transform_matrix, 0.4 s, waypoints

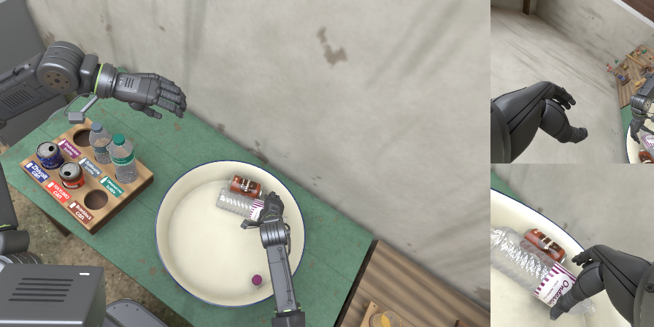R 633 -106 82, 17 15 -97, 94 28 20, 81, tips 13 -10 103, 18 86 105, 4 89 106, -11 89 102, -24 87 86. L 473 150 537, 43 -45 -78, -27 77 -58, 45, tips 13 -11 104, 18 -68 105, 3 -68 105, -11 -69 102, -23 -70 92. Base. Camera 141 -131 1119, 49 14 -86, 54 -82 18
right matrix: -0.306 0.937 0.166 0.633 0.947 0.282 0.153 -0.106 0.097 0.204 -0.974 0.082; gripper: 0.081; thumb: 0.013 -0.010 0.103; index: 0.018 0.086 0.105; middle: 0.004 0.089 0.106; ring: -0.011 0.089 0.102; little: -0.024 0.087 0.086
left matrix: -0.863 -0.265 0.430 0.473 -0.458 0.769 -0.446 0.150 -0.212 -0.582 -0.785 0.537; gripper: 0.045; thumb: 0.013 -0.011 0.104; index: 0.018 -0.068 0.105; middle: 0.003 -0.068 0.105; ring: -0.011 -0.069 0.102; little: -0.023 -0.070 0.092
base: 0.000 0.000 0.000

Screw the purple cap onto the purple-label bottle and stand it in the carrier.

right matrix: -0.310 0.936 0.166 0.642 0.946 0.287 0.152 -0.104 0.095 0.205 -0.974 0.034; thumb: 0.013 -0.010 0.104; index: 0.018 0.088 0.105; middle: 0.004 0.089 0.105
left thumb: 0.014 -0.010 0.104
